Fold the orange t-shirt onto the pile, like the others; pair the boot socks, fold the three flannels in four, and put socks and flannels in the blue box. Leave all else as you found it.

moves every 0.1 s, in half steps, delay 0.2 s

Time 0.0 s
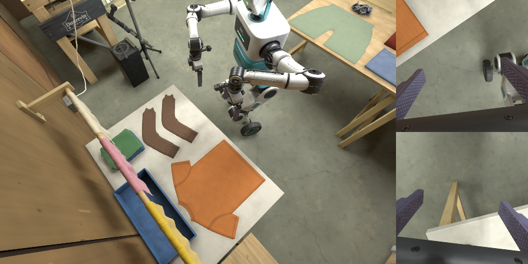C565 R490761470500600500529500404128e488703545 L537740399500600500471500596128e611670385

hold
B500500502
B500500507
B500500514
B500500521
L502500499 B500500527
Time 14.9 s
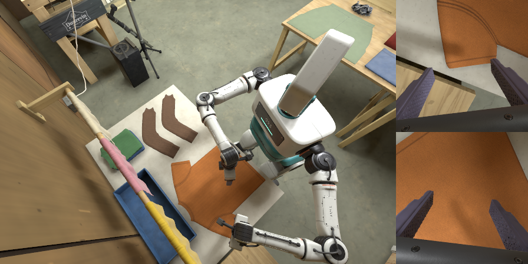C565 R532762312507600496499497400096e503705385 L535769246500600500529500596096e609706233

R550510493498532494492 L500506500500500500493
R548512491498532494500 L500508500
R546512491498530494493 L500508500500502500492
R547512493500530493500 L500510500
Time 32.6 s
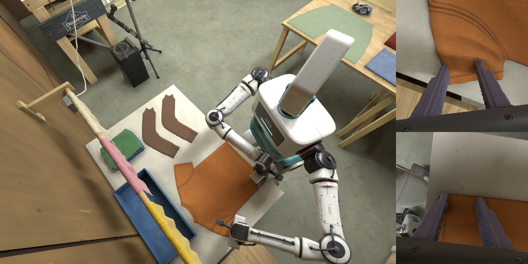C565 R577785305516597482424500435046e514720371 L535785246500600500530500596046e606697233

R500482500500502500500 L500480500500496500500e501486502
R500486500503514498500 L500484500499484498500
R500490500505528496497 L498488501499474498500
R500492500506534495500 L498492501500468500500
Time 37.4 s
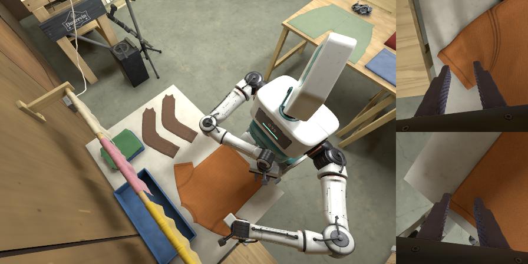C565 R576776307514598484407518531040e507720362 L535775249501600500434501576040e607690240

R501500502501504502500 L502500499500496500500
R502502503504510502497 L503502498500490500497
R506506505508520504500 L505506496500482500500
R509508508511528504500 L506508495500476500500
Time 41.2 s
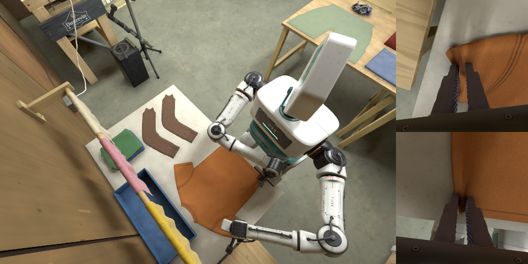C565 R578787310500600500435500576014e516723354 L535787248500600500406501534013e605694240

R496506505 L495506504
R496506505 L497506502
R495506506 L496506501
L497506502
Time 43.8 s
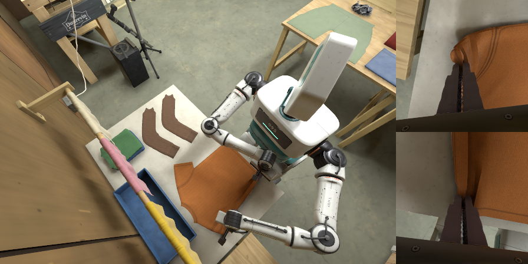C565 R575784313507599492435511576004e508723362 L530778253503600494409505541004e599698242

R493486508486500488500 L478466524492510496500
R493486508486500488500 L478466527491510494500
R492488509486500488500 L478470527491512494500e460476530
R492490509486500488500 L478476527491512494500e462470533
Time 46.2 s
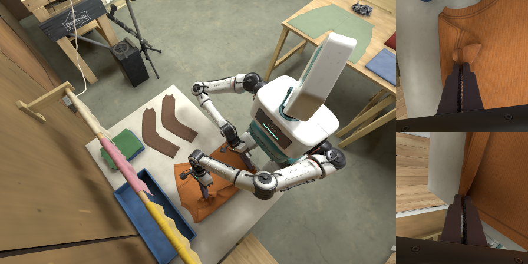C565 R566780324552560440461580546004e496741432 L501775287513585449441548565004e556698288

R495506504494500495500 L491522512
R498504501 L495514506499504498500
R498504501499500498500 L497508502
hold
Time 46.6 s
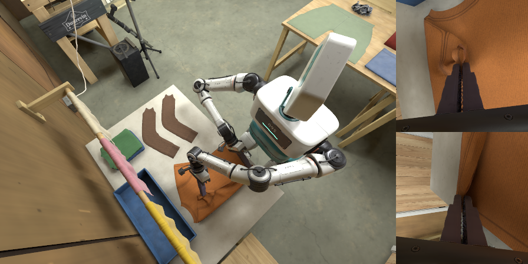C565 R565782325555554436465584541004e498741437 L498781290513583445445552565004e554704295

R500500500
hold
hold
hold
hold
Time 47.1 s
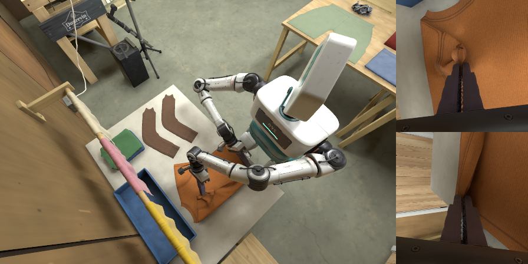C565 R565783325556553436465585541004e498741437 L498782291513583445446552566004e554705296

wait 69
L502498499
L504498495
R502500499 L507496492
R502500499500500500510 L508496491500500500510
R503500498500500500504 L510494490500500500505
R503498498500500500514 L509494488500500500517
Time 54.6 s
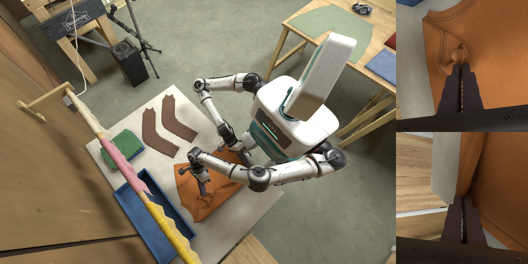C565 R565783325555553436465585541004e498741437 L499782290513583445446552566004e554704294

R504492495 L509494488
R505488494500500500526e494494489 L510492490500500500530
R505488494 L510490490
R504488495500500500506 L506492491499500498506
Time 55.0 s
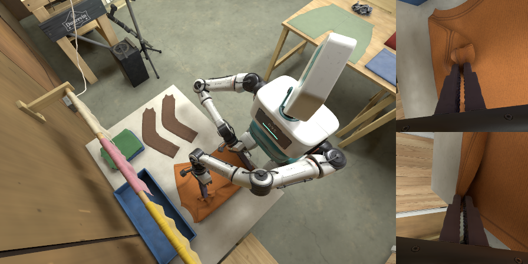C565 R565782325555553436465585541006e498742436 L500780288512583445446552566007e555702290

R503490498 L504496495
hold
R502498499 L502500499
L500500500501500502500
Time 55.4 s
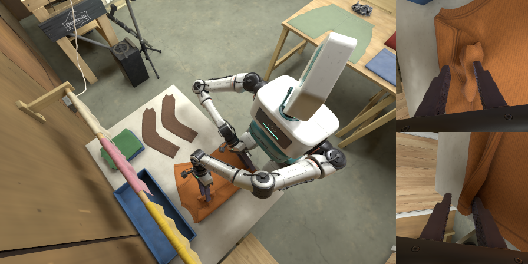C565 R566779323555553436465585541036e497741435 L502778286513582444446553566040e556700288

R498500501 L498500501504500502500
R496500505 L496500505505502504500
R488498514 L492498513508502507500
R481498522 L487496520510504510500
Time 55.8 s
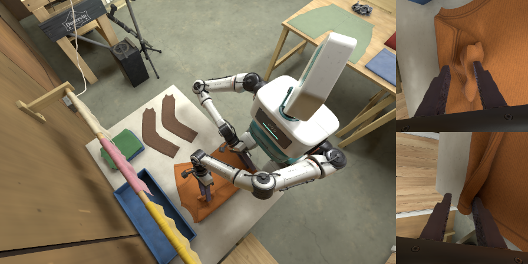C565 R566779323555553436465585541036e497741435 L502778286512583445446552566040e557700287

R476496528 L484496525510504510500
R474496529 L483494528510504510500
R478494527 L485490526510504510500
R481490522 L488486521512504509500
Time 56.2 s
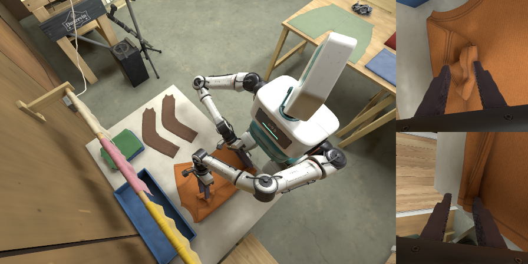C565 R563779328555553436465585541036e498737441 L500778290505587451444543571040e558699285

R483480518 L489476516513504510500
R486474515 L491466514512506509500
R491476512 L493464510509504508500
R495480506 L494472509506502505500
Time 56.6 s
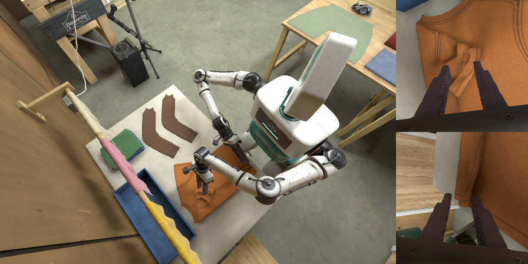C565 R558776333555553436465585541036e499732447 L497774295497591458444533576040e559696281

R498488504 L498486504504502502500
hold
hold
hold
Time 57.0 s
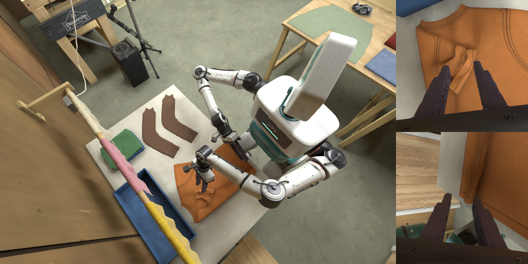C565 R557772335555553436465585541036e499730450 L496768296492593463445527579040e561693278

R499500496498496504500 L500500497500496500500
R501500492496492508504 L502500493501490502500
R505500484494484515500 L503502488505484504500
R508500477491478522506 L505502484508478504500
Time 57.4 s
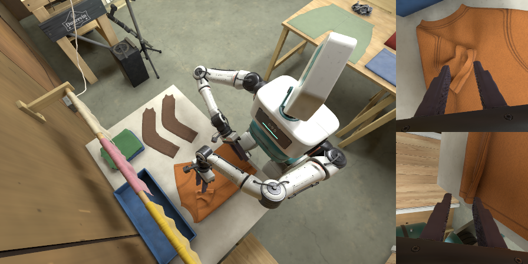C565 R557772334556554437463584539036e499730449 L496768296492593463443526578040e561693278

R508500474491476524500 L506502481510476503500
R506502475492476526504e477498445 L505502484510474503503
R506502478490474527500 L505504484510474503500
R507502480489474526500 L505506484508476504500e508500487
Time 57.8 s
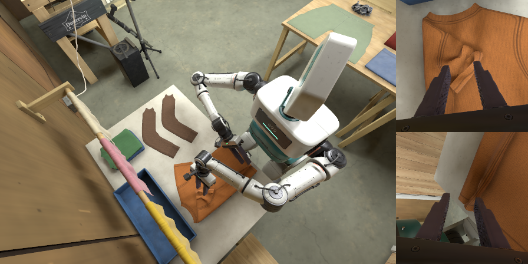C565 R558772330557558441447580528042e495732440 L497769293495594467432521570040e563694275

R507502480491476524500 L505506484508476504500
R506502481489476526505 L505506486508474504500
R506502481489476526500 L503508488510474503500
R505502484491476524503 L503508488510474503500
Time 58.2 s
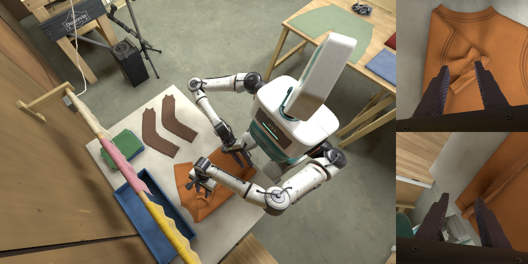C565 R560772325555566448427567508050e491731429 L498770289499596474418514555043e564695272

R506502485491474524500 L503508488508476504500
R504504485490474527500 L502508489508476504500
R505504486490476527500 L503508490508474504500
R504504489491476524505 L503510490508474504500
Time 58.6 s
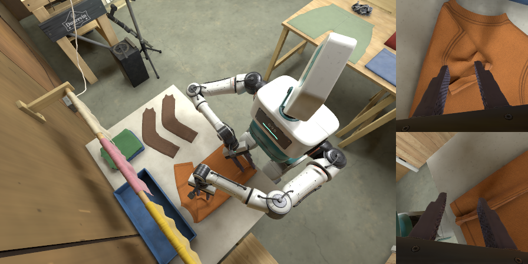C565 R561773321551572453415552488053e489730419 L499772286501598480408509539043e566697269

R503504490491474524500 L501510492509476506500
R501504492491474524500 L501510492511476504503
R502504493489476526500 L501512494510476503500e506506491
R501504494489476526505 L501512494508474504500e506502491
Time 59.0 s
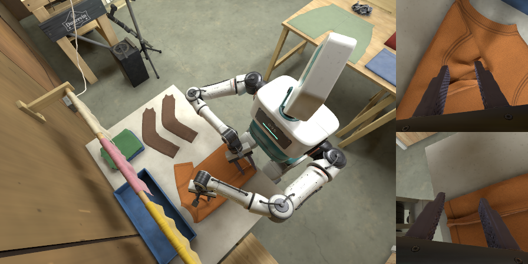C565 R562774318545578457411533468058e489727410 L499774284500599487402503521043e568699266

R500504497491476524500 L499512496508474504500
R502508499492478523500 L500512497508478504500
R502512499495480516500 L499516498507482502500
R500516500498484511500 L500520497506488501500
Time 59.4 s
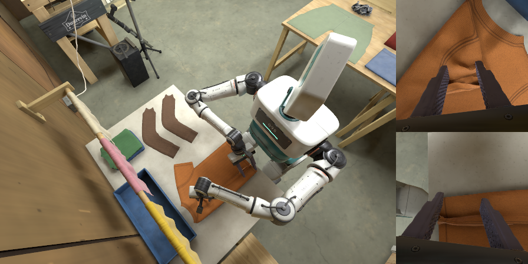C565 R562775318538583458414516452063e488724404 L499776283500600493400500504046e570700264

R500524500497488510500e502496489 L500524497504490499500
R500528500497488510500 L499526498504490499500
R500528500498490507500 L498526501503490500500
R500526500499492506500 L500522500503492500500
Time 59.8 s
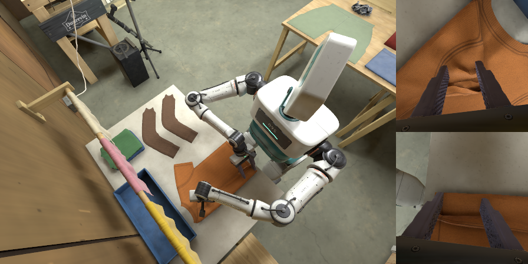C565 R562778317534585460419505441063e489723400 L499780283500600497400500493046e571704262

R501518502501494504500 L499516498503496500497
R498510501500496503500 L500510500
R494506505 L498504511500498500500
R491502512 L497502522
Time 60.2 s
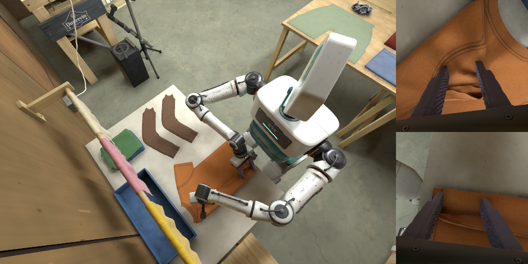C565 R562784317533587462424500435063e489724399 L499785283500600500401500487044e571707262

R491500514 L496500528
R488500514 L498500527
R488500514 L498500527
R488500514 L498500527500500500503
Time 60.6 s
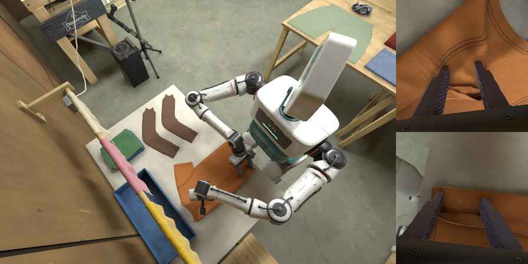C565 R560784320533586462424500435063e489724402 L498786287500600500401500486043e569707264

R488502514 L496500525
R488502514 L496502525
R488500514 L498502527
R488500514 L498500527500500500503e490492513
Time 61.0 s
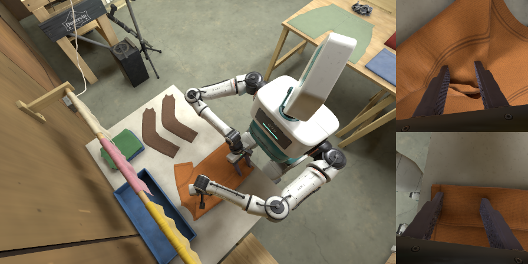C565 R558784322533586462424500435063e488724406 L498786292500600500401500486043e567707266

R488500514 L498500527500500500497
R488500514 L496500528
R488500511 L496500525
R488502511 L496500525500500500509
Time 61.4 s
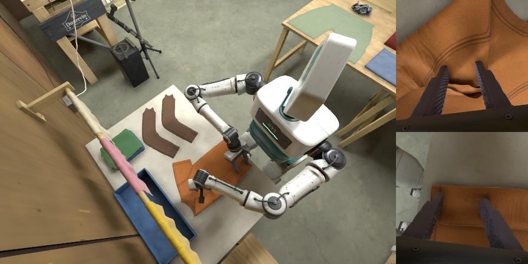C565 R555784326533586462424500435063e488723411 L497786299500600499401500486046e565706269

R488502514 L498502527
R489498516 L496500525
R488486514 L497486522
R487476512 L498474517
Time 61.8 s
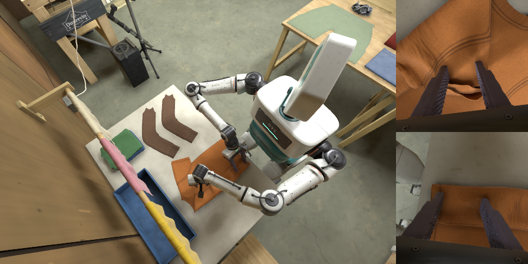C565 R552785328533586462424500435063e487723416 L497786304500600499401500486046e563707272

R490470513 L497468512
R491470512 L498470511
R493482508 L499480506
hold
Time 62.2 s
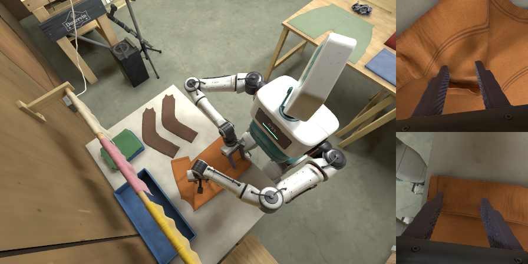C565 R550779332533586462424500435063e487720420 L496780308500600499401500486045e562705274

L500500500
R502500499
B500500499
B500500489
B500500472
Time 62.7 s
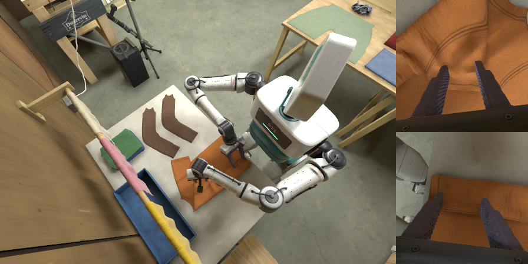C565 R549778332533586462424500435063e487718421 L496779308500600499401500486045e562704274

R498500501 L500500503 B500500455
B500500447
L500500503 B500500448
B500500458
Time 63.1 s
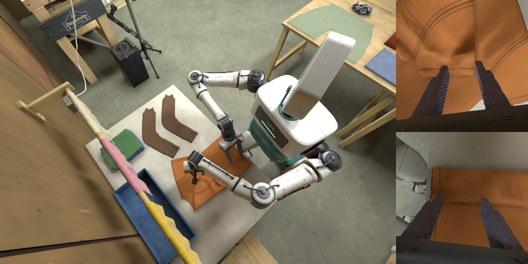C565 R546778338529586459418500443063e491718430 L490779320500600500400500496045e555704278

B500500476
L500500497
L501500494
hold
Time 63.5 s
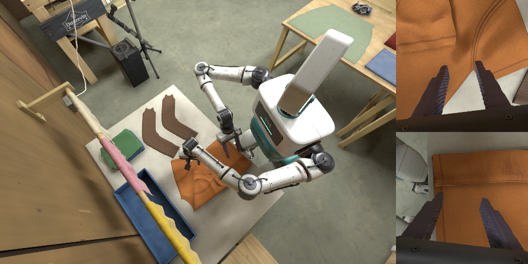C565 R543778345524586456412500452063e500718445 L486779333500600499400500506045e544704286

hold
hold
R497498502502504499500 L502500496500504500500
R495498506504510499496 L504500492500512500500
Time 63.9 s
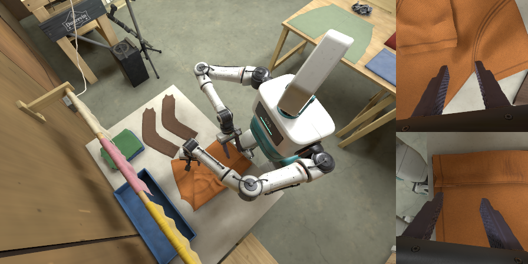C565 R543778344524586456413500451063e500718444 L486779332500600499400500506045e544704285

R490496513509518498500 L506500488500522500500
R484494519510524497493 L510500483500530500497
R484494522512526496500 L513500480500534500500
R484494522513526498497 L511500482500536500500
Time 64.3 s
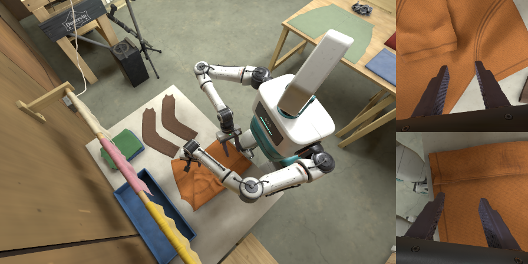C565 R541777346521588458408503461055e500717445 L487779330500600500402500518045e545704283

R486494521513528498500 L510502483499536498500
R486496521513528498500 L510502483499536498500
R486498521514528495500 L510500483500534500500
R487496520514528495495 L509500486500534500500e508492484
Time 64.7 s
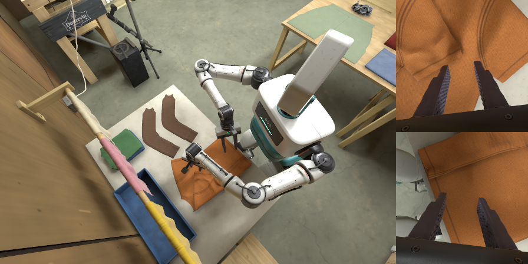C565 R538776351515591462402508481053e500715446 L489779326500600499410500544042e547704278

R487496520513526498500 L508500487500536500500
R487498520513526498497 L508500487500536497497
R487498520513528498500 L508500487500534497500
R489498518513528498497 L508500487500534500496
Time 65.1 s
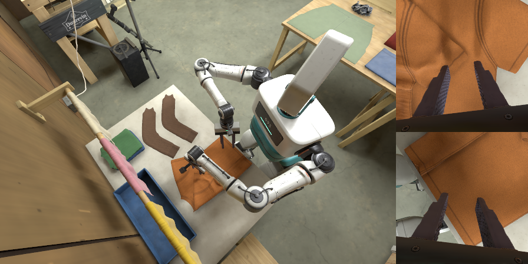C565 R535775356510595469401512503044e500713446 L491779323499600500425500567042e548703275

R490500517512526496500e498486491 L507500490500536500500
R489500518514526495500 L506502491500536500500
R489500518515528496500 L504502492500534500500
R492500519513528498495 L504502492500534500500
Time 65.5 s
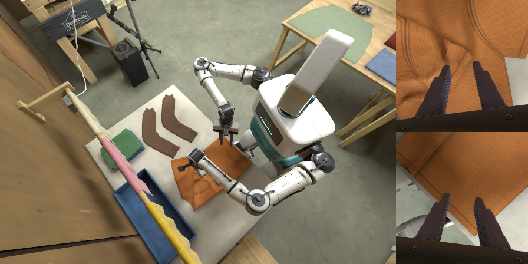C565 R533775359507597475403513522042e499711445 L493779320500600500443500582038e550704272

R490498517513528498500 L504500492500536500497
R490500517513528498497 L504500495500536500500
R492500516512526496500 L502500496500534500500
R492500516512526496500 L500502497500534500500
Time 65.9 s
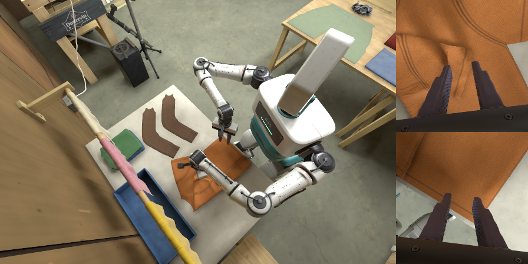C565 R530774364505599485412512546033e499709444 L494779318500600500470500596035e551704270

R492500516512524499500 L502502499500528500500
R492500516510520500500 L500504500499522498500
R494502515507516502500 L500508500499516498500
R495504516505514504500 L501512502500510500500
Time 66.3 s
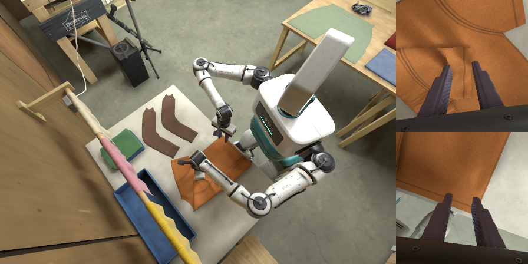C565 R528775367505600492421509561034e498708442 L494780318500600500491500600035e551705269

R496504515505514504500 L500516500501508502500
R496504515505514504500 L500518500500508500500
R497506512505510504500 L500518500500506500500
R498506511505508504500 L500516500500504500500e500500500
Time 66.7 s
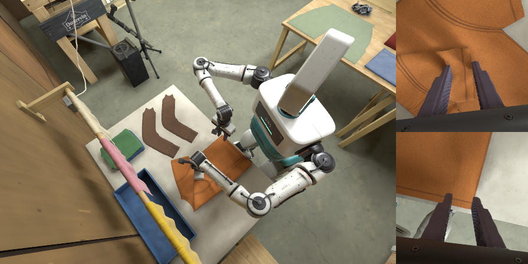C565 R527775370502600497430504571034e498707443 L494783318500600500502500600035e551706270

R499504508504506502500e499494496 L500512500500504500500
R499502506503504500500 L500506500
L500502500
hold
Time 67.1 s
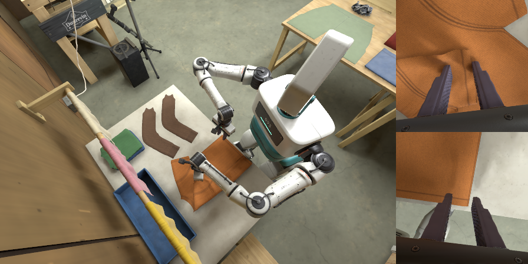C565 R527776373500600500434500575034e498707442 L494786318500600500505500600035e551707270

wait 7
L500502500
L500502500500500500494
L499502498
L499502496500500500490
L501502494
L501500494500502500494
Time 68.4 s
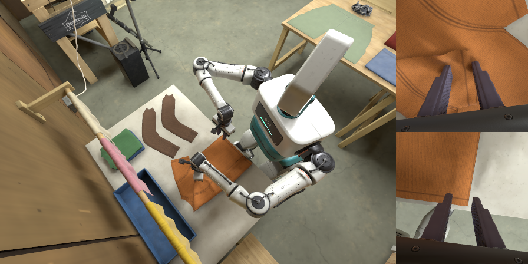C565 R527776373500600500434500575034e498707442 L494786318500600500505500600035e551707270

L499500496
L499500496500500500495
L499500496
L499502496500500500496
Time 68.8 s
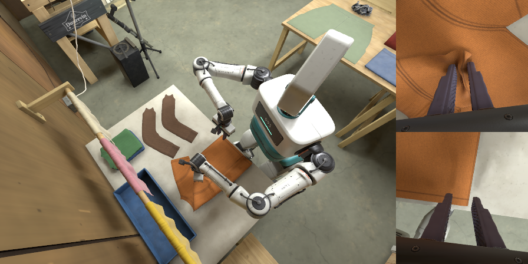C565 R527776373500600500434500575034e498707442 L494786317500600500506500600019e551707269

L501502494
L501502494500500500497
L498500494
L498500494500500500495
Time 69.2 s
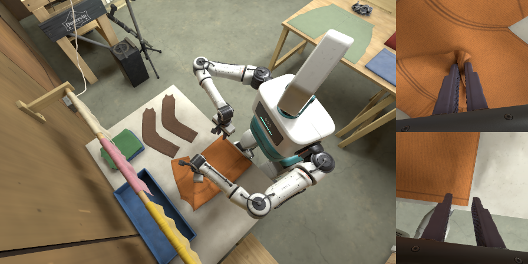C565 R527776373500600500434500575034e498707442 L494786316500600500506500600010e552708269

hold
L499502496
hold
hold
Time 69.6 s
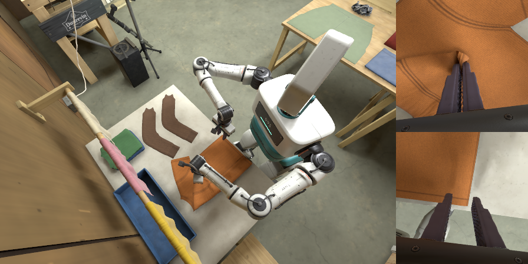C565 R527776373500600500434500575034e498707442 L494786315500600500506500600004e552708268

L502500499
hold
hold
hold
